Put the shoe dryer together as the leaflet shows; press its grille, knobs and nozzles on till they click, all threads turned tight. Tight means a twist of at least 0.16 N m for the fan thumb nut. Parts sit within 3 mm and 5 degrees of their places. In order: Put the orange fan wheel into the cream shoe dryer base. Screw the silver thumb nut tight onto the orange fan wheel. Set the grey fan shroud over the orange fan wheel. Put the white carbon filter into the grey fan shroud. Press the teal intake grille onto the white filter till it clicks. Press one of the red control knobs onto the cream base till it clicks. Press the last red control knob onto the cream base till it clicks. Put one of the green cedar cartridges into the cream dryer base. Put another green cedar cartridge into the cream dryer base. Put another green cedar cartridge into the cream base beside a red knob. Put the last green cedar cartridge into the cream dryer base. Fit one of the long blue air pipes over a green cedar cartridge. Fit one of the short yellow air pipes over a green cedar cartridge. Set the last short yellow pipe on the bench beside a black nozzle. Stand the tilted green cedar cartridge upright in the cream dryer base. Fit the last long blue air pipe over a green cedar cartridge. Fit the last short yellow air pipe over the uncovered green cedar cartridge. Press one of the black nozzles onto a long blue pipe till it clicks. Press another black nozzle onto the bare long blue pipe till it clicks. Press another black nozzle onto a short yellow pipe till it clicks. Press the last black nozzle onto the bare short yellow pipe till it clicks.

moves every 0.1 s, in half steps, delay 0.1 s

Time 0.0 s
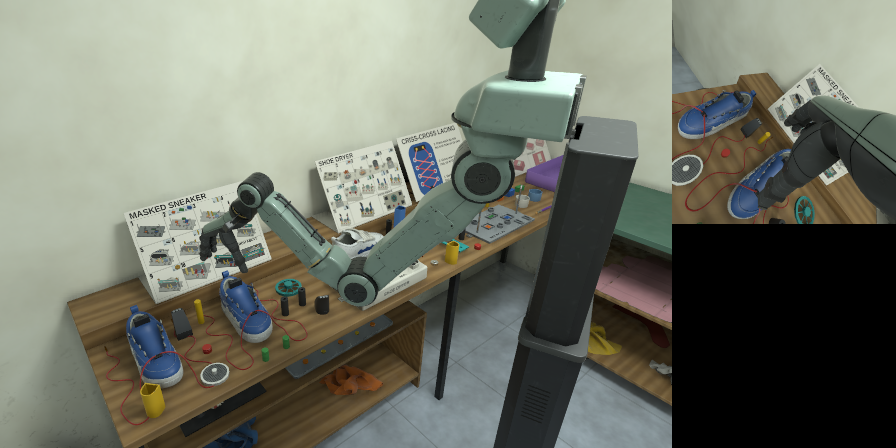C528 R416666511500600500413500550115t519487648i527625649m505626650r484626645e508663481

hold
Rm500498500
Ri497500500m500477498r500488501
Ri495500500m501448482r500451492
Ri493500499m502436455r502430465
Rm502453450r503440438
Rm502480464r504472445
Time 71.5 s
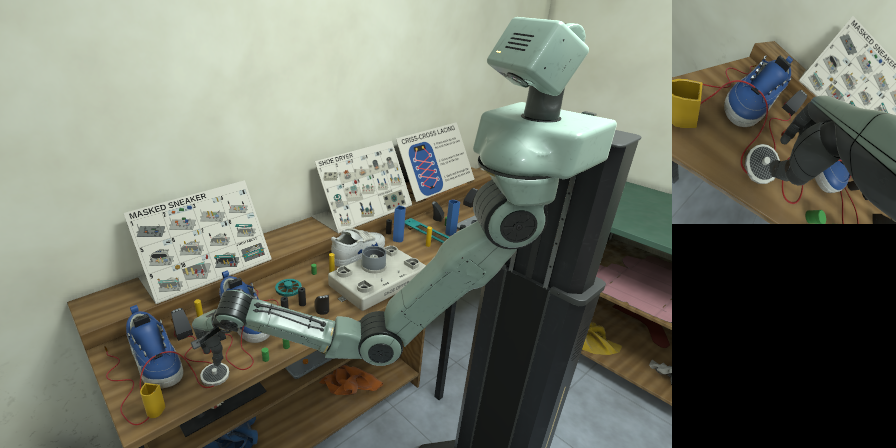C528 R409717475496600504434494575020t520529649i520583650m508552590r487548579e518681450

hold
R500502500
hold
hold
hold
R501524498t500504500i500496500
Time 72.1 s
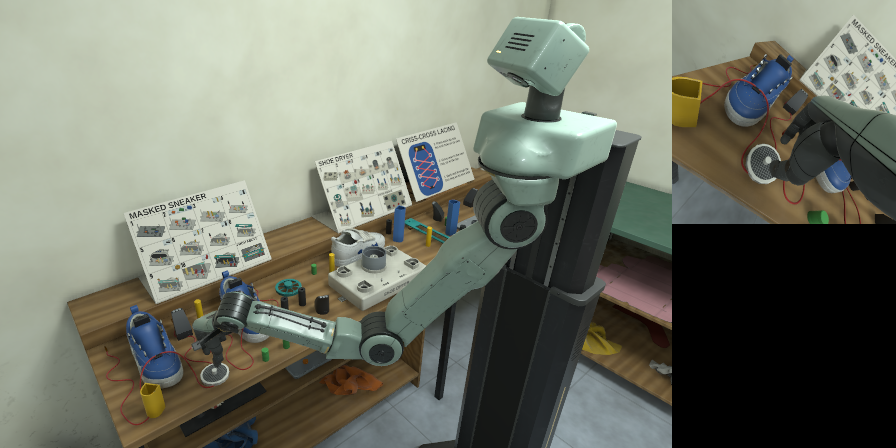C528 R409718475496600504434494575020t520529649i520583650m508552590r487548579e518682450

R501546498t500505500i501494500
R500548500t500505500i501494500
R498538499t500505500i501494500
R500526500t500504500i500494500
R500516500t500504500i500494500
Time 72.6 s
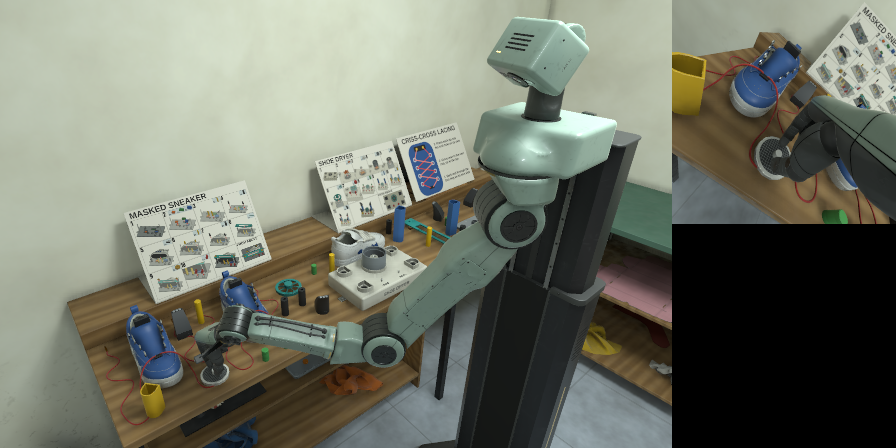C528 R409728475496600504434494575009t520535649i521576650m508552590r487548579e520683450

Rt499504500i500494500
Rt500504500i501494500
Rt500505500i500499500
Rt500506500
R503506500t500506500i500500499
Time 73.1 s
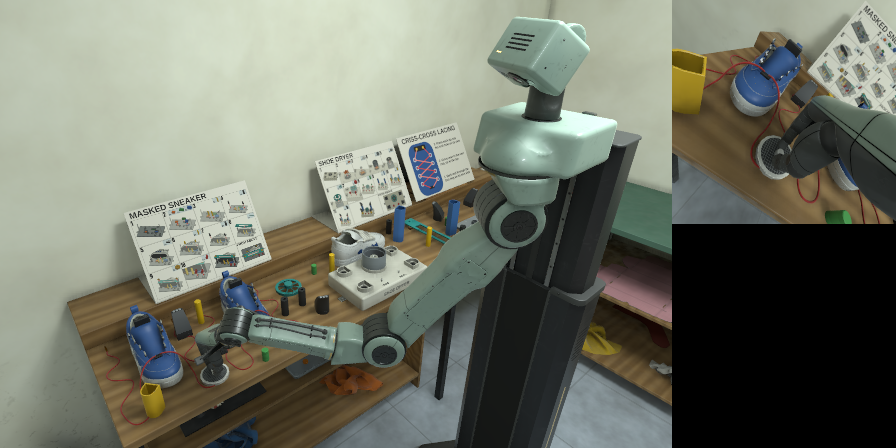C528 R409729475496600504434494575002t520540649i521571651m508552590r487548579e520683450

Rt500502499i501495499m500500499
Rt500504498i501490497m500500498r500500499
Rt500507497i502486496m500499496r500500496
Rt500510497i502486496m500500496
Rt501510497m500500496r500500496
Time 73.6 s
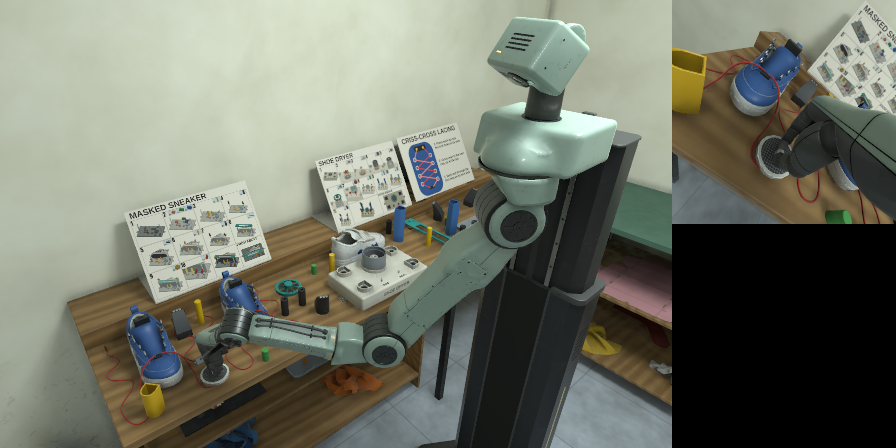C528 R409729475496600504434494575000t520542649i521570650m508552587r487548577e520683450

Ri502488496m500500496r500500497
Rm500500496r500500497
R503498502m500500496r500501497
R513464509501504498500
R525426523500510500500m500500496r500501497
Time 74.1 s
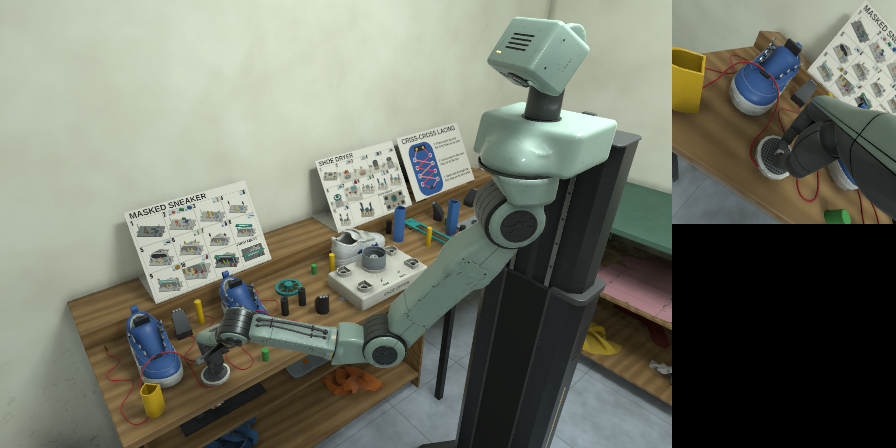C528 R410728476496600504435494575000t520541649i522569650m508552581r487549572e520683450

R545424543500514500500t501510497i502490497r500501497
R565442560500516500500t501511497i502489497m500501497
R573456569501516498500m500501498r500501498
R572460570501516498500m500501498r500502499
R574462572501516498500m500501499
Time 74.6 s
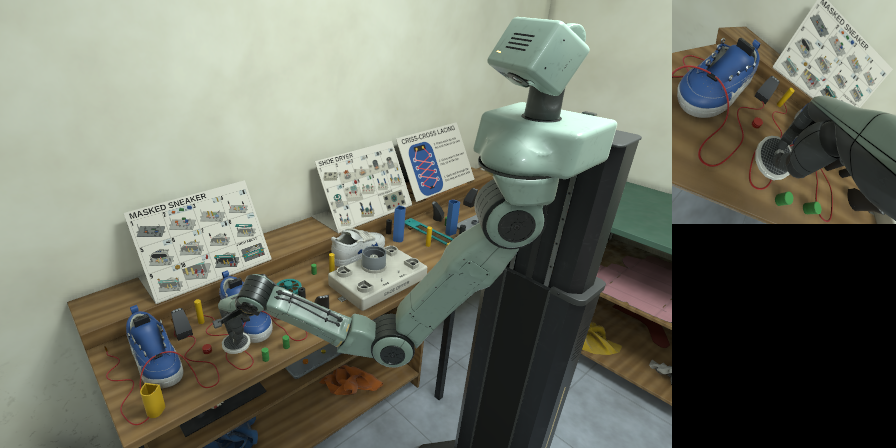C528 R425711490496600505445494583000t519541649i522568651m508553577r487550568e526687454

R576464573500516497500
R574462572500516497500
R574462572501516498500
R576462573501516498500
R577464571500516497500
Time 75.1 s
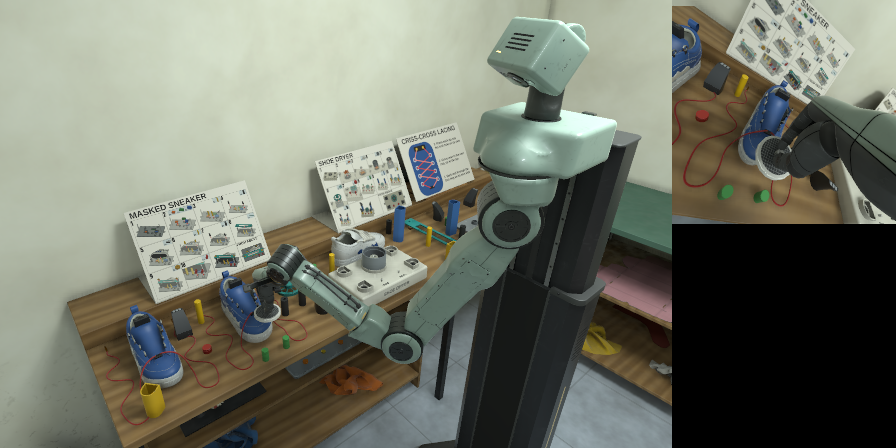C528 R445701509497600505458494591001t519541649i522568651m508554576r487552568e534690460

R577466571501516498500
R576470573501516498500
R577478574501516498500
R579484575501516498500t503511497
R579492575500516497500
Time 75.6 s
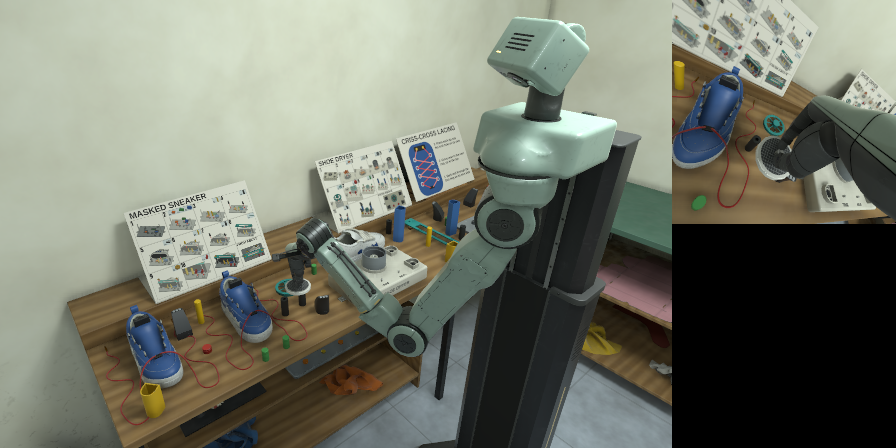C528 R466693529498600506472494596001t519541649i522568651m508554576r487552568e539692467

R579496575501516498500
R580498574501516498500
R580500574501516498500
R577500574501516498500
R577498574500516500500
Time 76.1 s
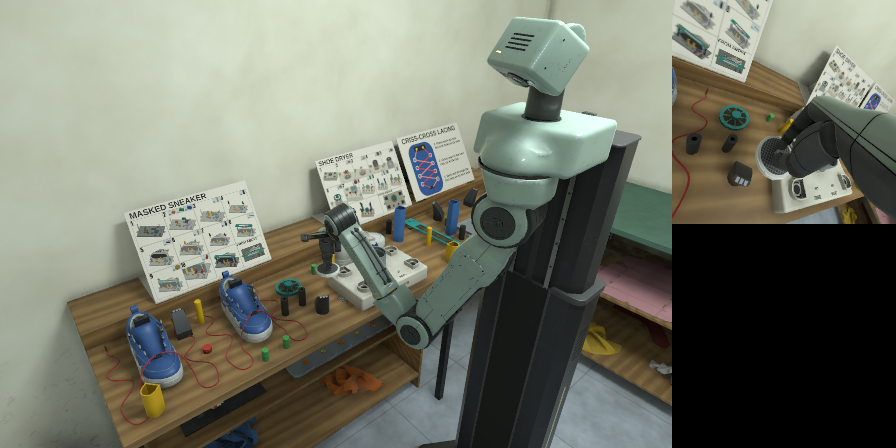C528 R488693550499600506486494599001t520541649i522568651m508554576r487552568e547693474

R577498574501516498500
R577500574503516500500
R577500574503516500500
R578500572501516498500
R578500572501516498500
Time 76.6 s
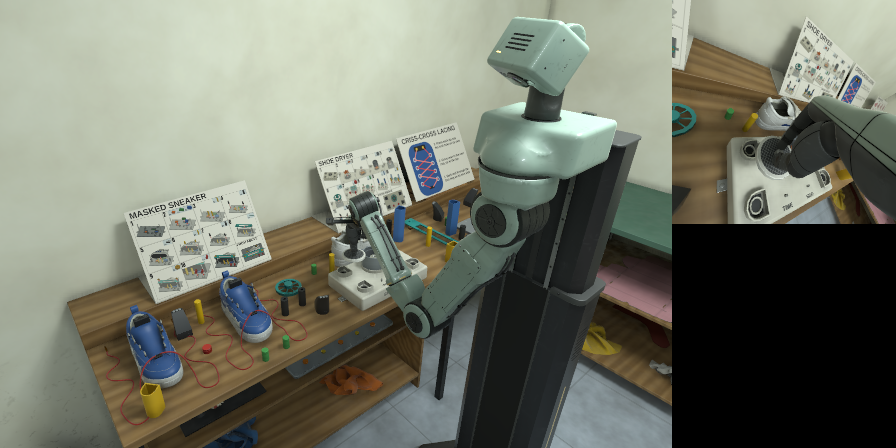C528 R510692571500600506502494600001t520541649i522568651m508554576r487552568e553692483

R577502571501516498500
R560510557502512501500
R542516541502508501500
R522518521501506498500
R505516506
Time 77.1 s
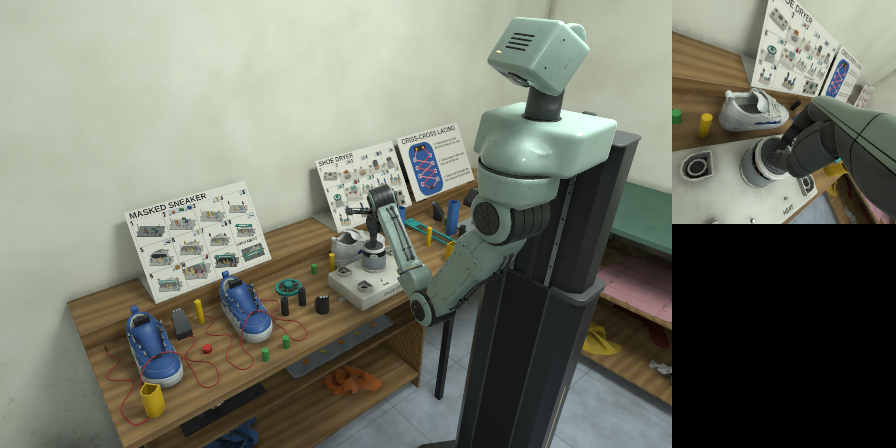C528 R527695587500600505513495599001t520541649i522568651m508554576r487552568e558690490

R498512499t502510497i501491497
Rt502507498i500495498
Rt502506499m500500502r500499501
Rm500499503r500499502
Rm500499503r500499503
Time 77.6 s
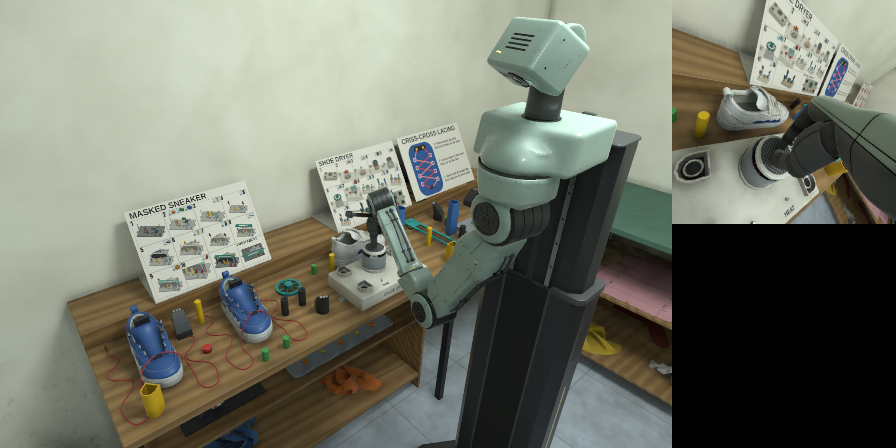C528 R527697587501600506514494599001t520541649i521569651m508554576r487552568e558690489

Rm500499503
hold
hold
R500508503497496500500
R499512504494492501500
R500508503494494501500
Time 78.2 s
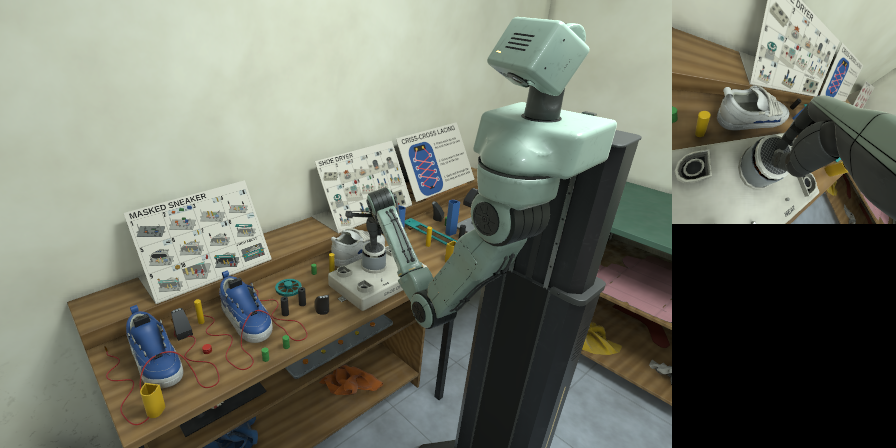C528 R527698587501600505512495599001t521541649i521569651m508553580r487551571e558690490

R502504501
R500508500
R500514500
R500518500
R500518500t500506498r500499501
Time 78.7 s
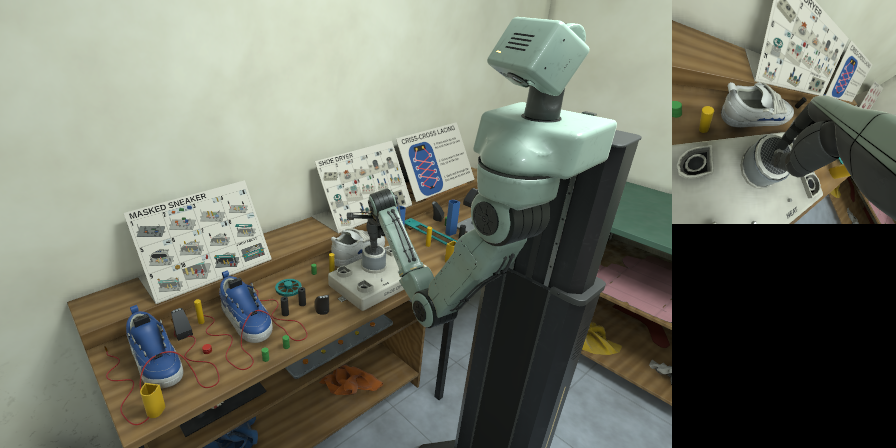C528 R527701588500600503510497600001t521541649i521569651m508553581r487551571e559690490

R500512500
hold
Rt500507498i501494498
Rt500508498i501493498m500501499r500501499
Rt500506498i501494498
R500502500t500502500i500498500m500500499r500500499
R500500500t500499500i500501500m500499501r500499501
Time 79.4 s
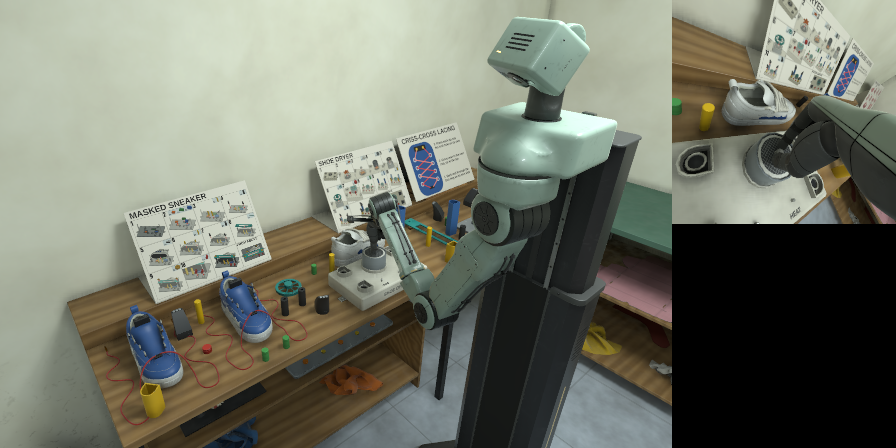C528 R527703588500600503510497599002t520541649i521570651m508553580r487550571e560691489

hold
Rt500499500i500501500
Rt500499500i500501500
Rt500497500i499503500
R500496500t500492500i499508500m500500502r500500502
R497488498t500488499i499510499m500501504r500499505
R475466494t500488500i499511500m499501504r500499506
R447452491t499490500i499511500m499501504r500499505
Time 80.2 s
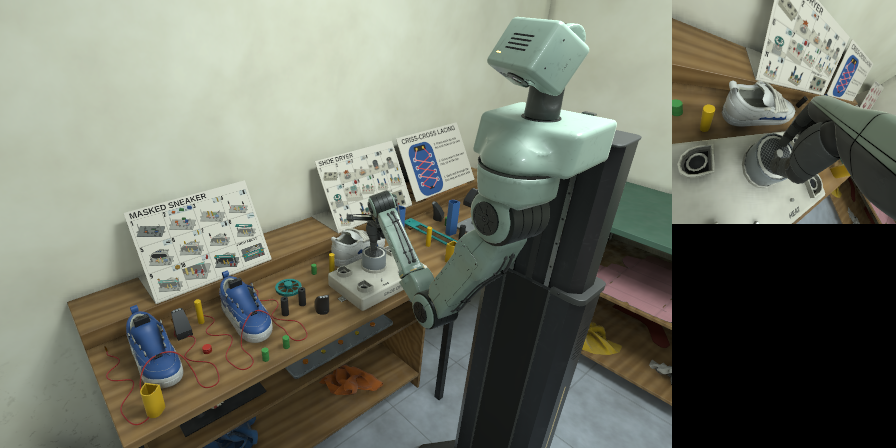C528 R526701587500600502510497599016t520531648i521579650m509553584r487549575e559691489

R422470488t499492500i499510500
R405496485497500500500t499496500m500500503
R396510483r500500501
R397516481
R399518483m500499502
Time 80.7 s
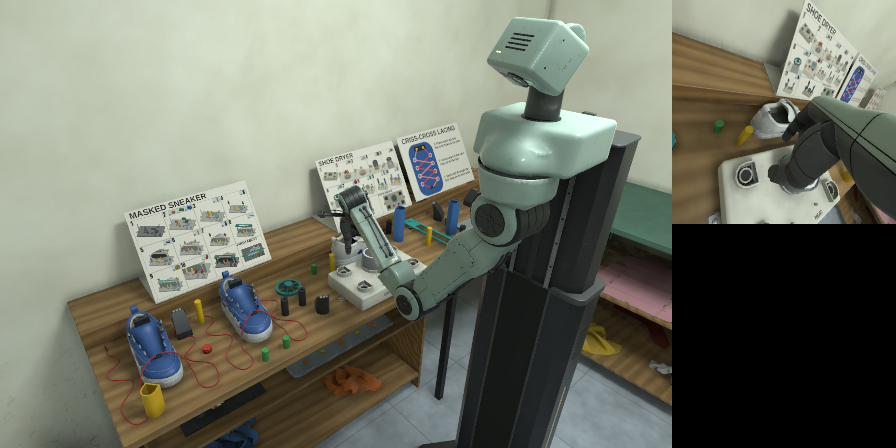C528 R504697584500600502510498600031t519522649i520590650m508553588r487548579e547686493

R399520483
R399520483
R399520483499498502500
R400520481
R401520482
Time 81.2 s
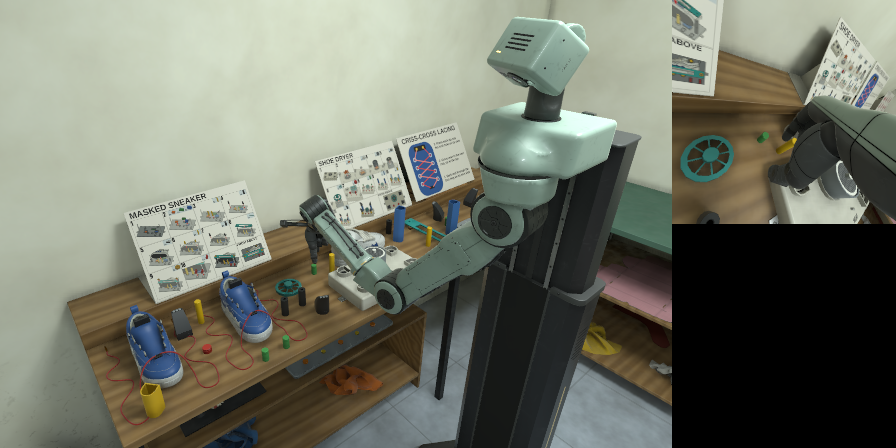C528 R473703578501600501509499600031t519522649i520591650m508552590r487548580e533679492

R403528483
R412538485
R440546491499500502500
R471548496
R491536498
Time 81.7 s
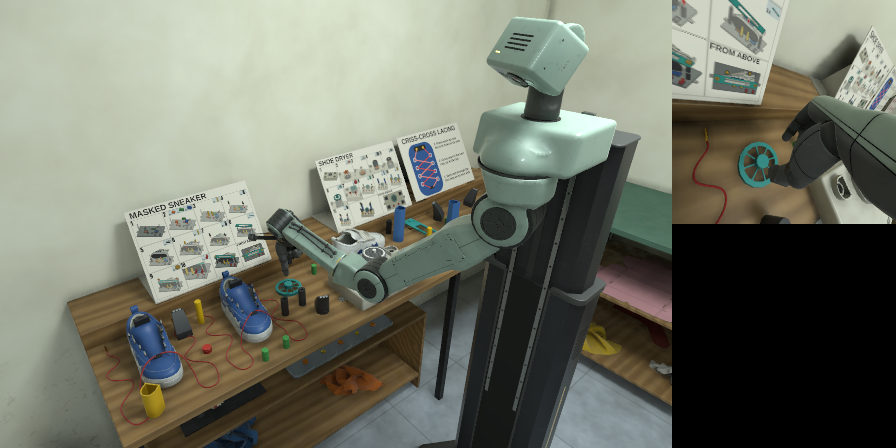C528 R451713575501600500509500600031t519522649i520591650m508552590r487548580e520670493

R500524500
R503512500
hold
R502500501
hold
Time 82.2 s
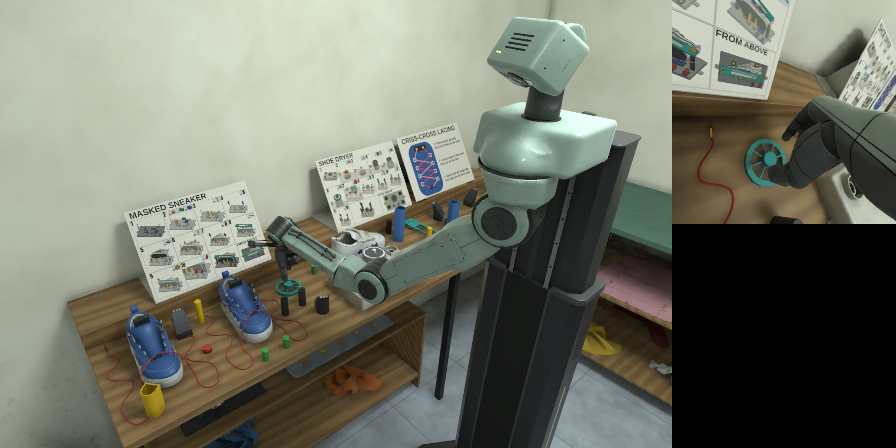C528 R451718574500600500509500600031t519522649i520591650m508552590r487548580e520670492

hold
R500500500
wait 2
R501524498t500502500i500498500
R503546500t500505500i500495500
R503548500t500505500i500495500
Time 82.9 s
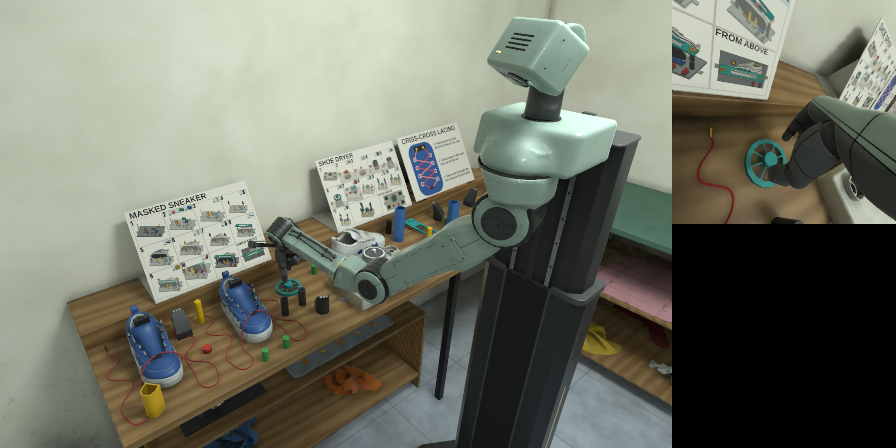C528 R451720574500600500509500600030t519522649i520590650m508552590r487548580e520671492

R501536498t500505500i500495500
R501524498t500504500i500495500
R501514498t500504500i500495500
Rt500504500i500494500
R501504498t500504500i501494500
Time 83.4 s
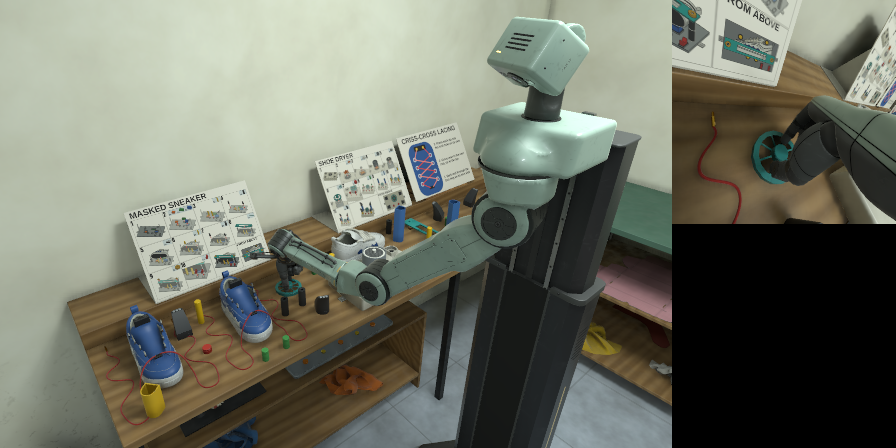C528 R451729574500600500509500600020t519529649i520583650m508552590r487548580e521671492

Rt500504500i501494500
Rt500505500i501493500
Rt500500499i501493500
Ri501493500
Rt500502500i500496499
